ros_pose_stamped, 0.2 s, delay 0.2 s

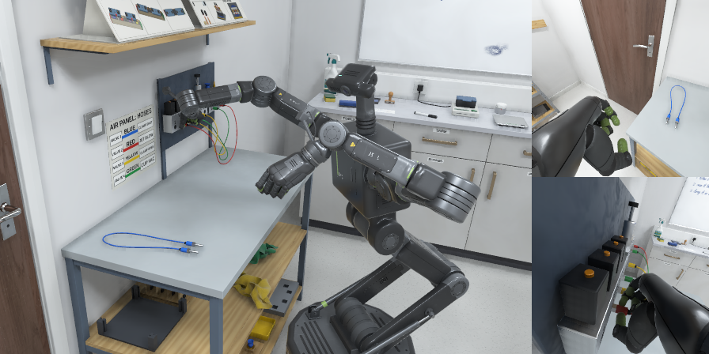R 593 -519 222, 26 -41 -87, -62 -76 17, 3, tips 14 34 106, 18 58 109, 6 45 63, -10 43 56, -22 42 51. L 462 278 283, 18 -45 -88, -93 -36 0, 13, tips 17 -27 106, 17 -67 107, 6 -44 74, -10 -40 66, -22 -39 59. Base. Camera 795 1325 792, -27 -88 -39, -96 27 4
right_pose: {position: {x: 0.5927, y: -0.5187, z: 0.2217}, orientation: {x: 0.918, y: -0.305, z: 0.196, w: 0.160}}
right_gripper: {position: 0.0026}
right_thumb: {thumb_x: 0.0143, thumb_y: 0.0338, thumb_z: 0.1060}
right_index: {index_x: 0.0183, index_y: 0.0582, index_z: 0.1087}
right_middle: {middle_x: 0.0064, middle_y: 0.0447, middle_z: 0.0629}
right_ring: {ring_x: -0.0100, ring_y: 0.0432, ring_z: 0.0558}
right_little: {little_x: -0.0222, little_y: 0.0421, little_z: 0.0507}
left_pose: {position: {x: 0.4625, y: 0.2784, z: 0.2829}, orientation: {x: 0.799, y: -0.547, z: 0.206, w: 0.140}}
left_gripper: {position: 0.0131}
left_thumb: {thumb_x: 0.0168, thumb_y: -0.0272, thumb_z: 0.1062}
left_index: {index_x: 0.0173, index_y: -0.0668, index_z: 0.1073}
left_middle: {middle_x: 0.0065, middle_y: -0.0437, middle_z: 0.0741}
left_ring: {ring_x: -0.0100, ring_y: -0.0402, ring_z: 0.0658}
left_little: {little_x: -0.0217, little_y: -0.0392, little_z: 0.0593}
base: {forward: 0.0000, left: 0.0000, turn_left: 0.000}

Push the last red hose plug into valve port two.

right_pose: {position: {x: 0.5874, y: -0.5145, z: 0.2264}, orientation: {x: 0.920, y: -0.305, z: 0.190, w: 0.158}}
right_gripper: {position: 0.0132}
right_thumb: {thumb_x: 0.0147, thumb_y: 0.0254, thumb_z: 0.1068}
right_index: {index_x: 0.0173, index_y: 0.0671, index_z: 0.1076}
right_middle: {middle_x: 0.0064, middle_y: 0.0442, middle_z: 0.0670}
right_ring: {ring_x: -0.0100, ring_y: 0.0427, ring_z: 0.0578}
right_little: {little_x: -0.0222, little_y: 0.0411, little_z: 0.0517}
left_pose: {position: {x: 0.4628, y: 0.2782, z: 0.2828}, orientation: {x: 0.799, y: -0.547, z: 0.206, w: 0.140}}
left_thumb: {thumb_x: 0.0168, thumb_y: -0.0271, thumb_z: 0.1062}
left_index: {index_x: 0.0173, index_y: -0.0666, index_z: 0.1072}
left_middle: {middle_x: 0.0065, middle_y: -0.0437, middle_z: 0.0743}
left_ring: {ring_x: -0.0100, ring_y: -0.0400, ring_z: 0.0651}
left_little: {little_x: -0.0209, little_y: -0.0387, little_z: 0.0594}
